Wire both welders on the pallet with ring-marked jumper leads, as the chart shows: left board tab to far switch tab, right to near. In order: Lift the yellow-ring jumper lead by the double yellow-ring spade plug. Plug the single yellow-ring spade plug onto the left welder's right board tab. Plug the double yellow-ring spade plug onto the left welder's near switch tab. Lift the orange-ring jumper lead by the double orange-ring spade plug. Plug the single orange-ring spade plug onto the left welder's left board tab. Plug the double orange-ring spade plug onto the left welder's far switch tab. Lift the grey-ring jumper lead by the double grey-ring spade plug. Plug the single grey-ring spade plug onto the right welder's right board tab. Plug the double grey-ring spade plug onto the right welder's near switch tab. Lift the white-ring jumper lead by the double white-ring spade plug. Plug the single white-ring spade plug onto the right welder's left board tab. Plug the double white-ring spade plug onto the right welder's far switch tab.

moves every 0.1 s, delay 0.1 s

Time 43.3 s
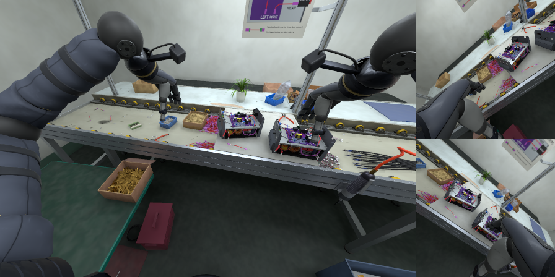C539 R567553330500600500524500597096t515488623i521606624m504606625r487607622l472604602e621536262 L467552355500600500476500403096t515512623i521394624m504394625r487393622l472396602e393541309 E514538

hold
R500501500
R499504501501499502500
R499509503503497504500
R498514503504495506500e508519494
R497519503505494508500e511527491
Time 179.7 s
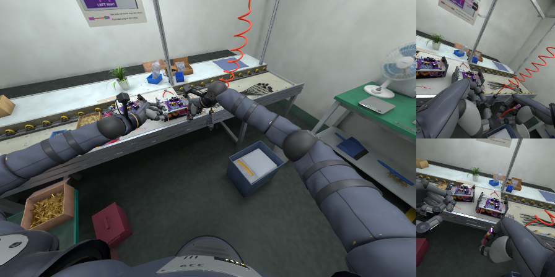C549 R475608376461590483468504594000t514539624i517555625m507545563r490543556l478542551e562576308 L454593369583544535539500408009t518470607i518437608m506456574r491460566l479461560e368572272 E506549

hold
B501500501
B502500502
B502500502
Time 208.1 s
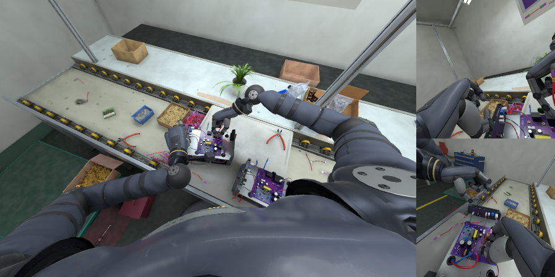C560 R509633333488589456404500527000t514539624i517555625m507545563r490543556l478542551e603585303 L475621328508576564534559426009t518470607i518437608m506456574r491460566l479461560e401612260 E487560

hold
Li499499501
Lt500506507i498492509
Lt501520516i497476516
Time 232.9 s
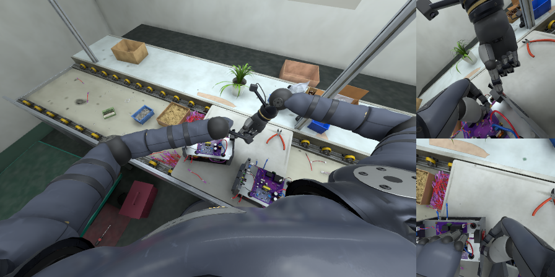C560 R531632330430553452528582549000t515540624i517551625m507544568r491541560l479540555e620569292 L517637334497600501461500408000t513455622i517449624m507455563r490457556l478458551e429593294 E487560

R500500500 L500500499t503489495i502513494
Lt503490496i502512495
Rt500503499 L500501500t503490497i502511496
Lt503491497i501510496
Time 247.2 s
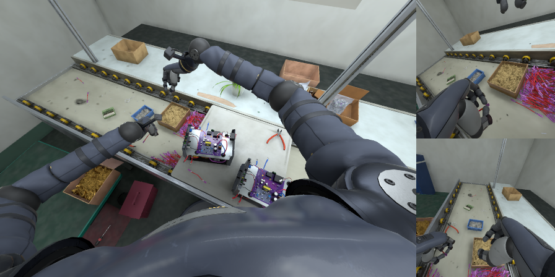C560 R455604372466589470433500574008t515531625i515564625m507544575r490540566l479539559e556574329 L433642346522596516547504412000t518464606i519446607m507455566r490458558l478459553e378591257 E487560

L501449503508498488500e487485491
L503451504509498486500
L504458505510498485500
L504466506510498484500
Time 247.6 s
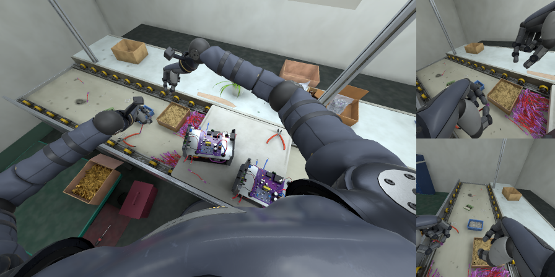C560 R455604372466589470433500574008t515531625i515564625m507544575r490540566l479539559e556574329 L434619348539588528551505414000t518464606i519446607m507455566r490458558l478459553e373585253 E487560

L505474507510498484500
L505479507511497485500
L506482507511497485500
L506482507511497484500
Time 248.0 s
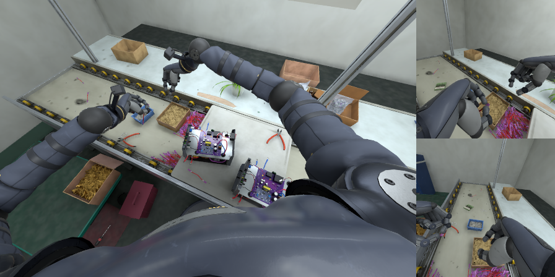C560 R455604372466589470433500574008t515531625i515564625m507544575r490540566l479539559e556574329 L436606351556571543555506417000t518464606i519446607m507455566r490458558l478459553e372586249 E487560

L507482507510497484500e505512494
L508483507510496485500e508515496
L509484505510494485500
L512485503509493485500
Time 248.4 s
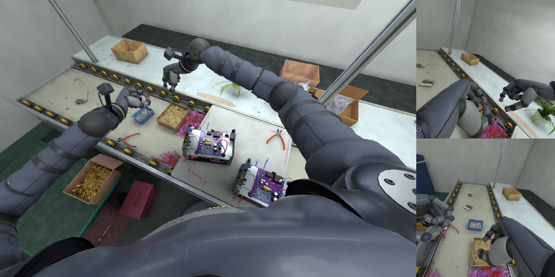C560 R455604372466589470433500574008t515531625i515564625m507544575r490540566l479539559e556574329 L440597355568548555561505421000t518464606i519446607m507455566r490458558l478459553e374591246 E487560

L514486503508493485500
L514489505509494485500
L511495513511497485500
L509502521512500486500
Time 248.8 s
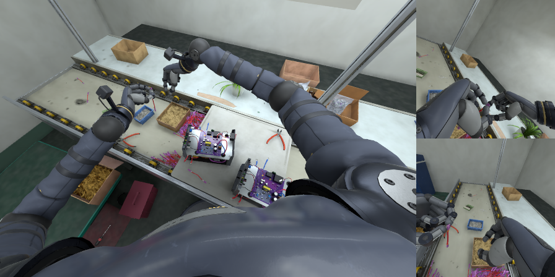C560 R455604372466589470433500574008t515531625i515564625m507544575r490540566l479539559e556574329 L445590357570524567569500428000t518464606i519446607m507455566r490458558l478459553e384604245 E487560

L507506523511502489500
L505506519509502491500
L503503511506501495500
L501501503
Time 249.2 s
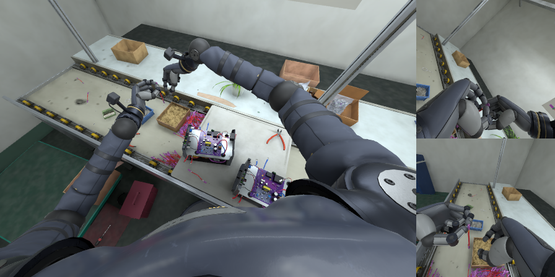C560 R455604372466589470433500574008t515531625i515564625m507544575r490540566l479539559e556574329 L449591366574500567567500426000t518464606i519446607m507455566r490458558l478459553e398615247 E487560

L500500499500500500500
hold
hold
hold
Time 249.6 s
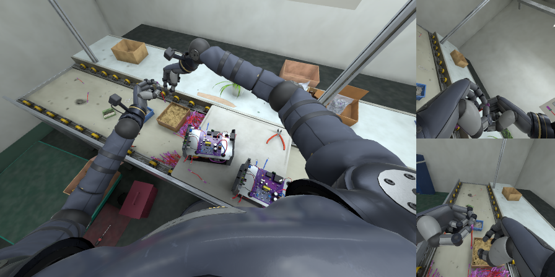C560 R455604372466589470433500574008t515531625i515564625m507544575r490540566l479539559e556574329 L449591367574498567567500426000t518464606i519446607m507455566r490458558l478459553e399616247 E487560

hold
hold
R494506493501500498500
R488513487502500496500
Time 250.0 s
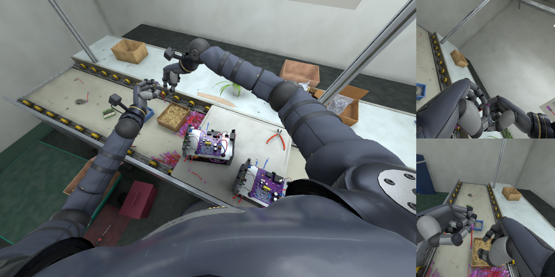C560 R455604372466589470433500574008t515531625i515564625m507544575r490540566l479539559e556574329 L449591367574498567567500426000t518464606i519446607m507455566r490458558l478459553e399616247 E487560

R487514486
R489511489
R494506494
hold
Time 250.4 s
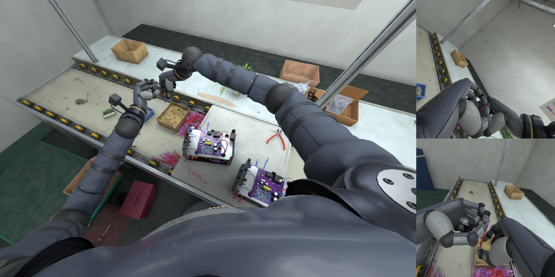C560 R450609367470591472433501574008t515531625i515564625m507544575r490540566l479539559e553576328 L449591367574498567567500426000t518464606i519446607m507455566r490458558l478459553e399616247 E487560

hold
hold
Rt499505500i500497500
hold
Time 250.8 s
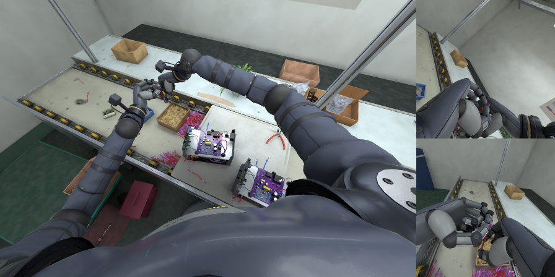C560 R449610366470591472433501574007t515531625i515564625m507544575r490540566l479539559e553576328 L449591367574498567567500426000t518464606i519446607m507455566r490458558l478459553e399616247 E487560

Rt500505500i501496501
Rt500505500i500496501
Rt500505500i500495500
Rt500505499i501492499
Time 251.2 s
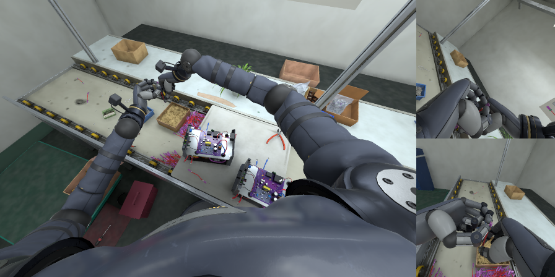C560 R449610366470591472433501574000t515538625i516559627m507544575r490540566l479539559e553576328 L449591367574498567567500426000t518464606i519446607m507455566r490458558l478459553e399616247 E487560

Rt500503499i501495499
Rt501507497i502491497m500500498r500500499l500500499
Rt501511496i502487495m500500497r500500497l500500497
Rt502513495i502487495m500500497
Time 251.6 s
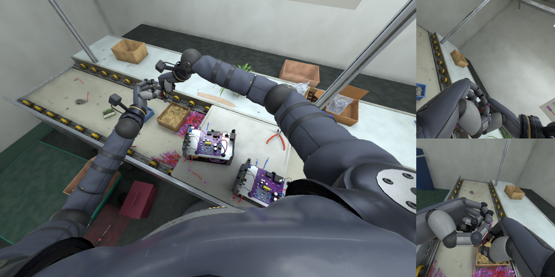C560 R449610366470591472433501574000t515539625i516556626m507544574r490540566l479539559e553576328 L449591367574498567567500426000t518464606i519446607m507455566r490458558l478459553e399616247 E487560

Rt501512496i502487495m500500497r500500497l501500497
Rm500500497r500500497
Rm500500497l501501498 Lt500499500i500501500
Rm500500497r500500497l500500498 Lt500501500i500499500
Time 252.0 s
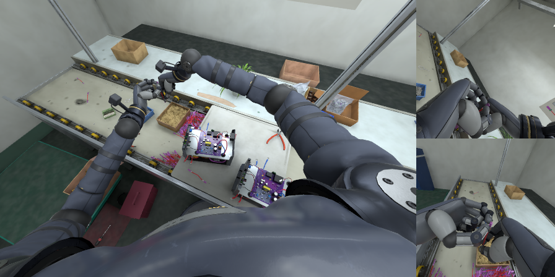C560 R449610366470591472433501574000t515539624i516555626m507544570r490540562l479539556e553576328 L449591367574498567567500426000t518464606i519446607m507455566r490458558l478459553e399616247 E487560

Lt500503500i500498500
Rm500500497r500501497l500500498 Lt500504500i500496500
Lt500505500i499492500m500501503r500501503l500500502
Rm500500497l500501498 Lm500501505r500501505
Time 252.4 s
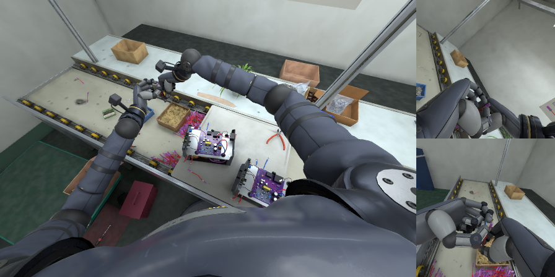C560 R449610366470591472433501574000t514539624i516555626m507544567r490540559l479540553e553576328 L449591367574498567567500426002t517466606i519444608m507455566r490458558l478459553e399616247 E487560

Rm500500497r500501499 Lm500500506r500500504l501501505
Lm500500505r500499503
Lr500500502l501501503
Rm500501499r499501499l500501499 L499500499r500500502l500500502
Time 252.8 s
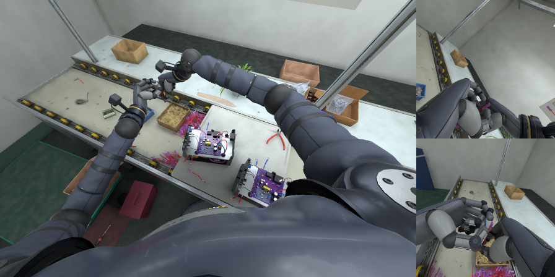C560 R449610366470591472433501574000t514539624i516555626m507544563r490541557l478541551e553576328 L449591367574498567567500426008t517470606i518437608m507456573r490459564l479460558e399616247 E487560

L493500494m500500501e491497494
L487500488r500501501l500500501e486495487
L484500485e486495484
L484500485e487495483
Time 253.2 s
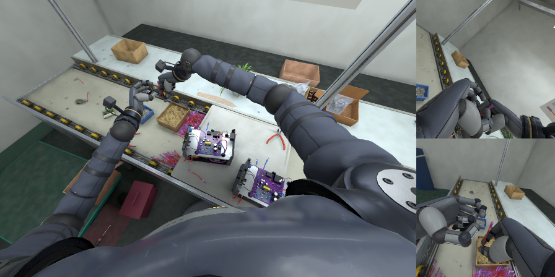C560 R449610366470591471433501574000t514539624i516555626m507545562r490542556l478542551e553576328 L446591364574499567567500426008t517470606i518437608m507456574r490459565l478460559e396615244 E487560

L487500488
L491500491
L495499495
hold
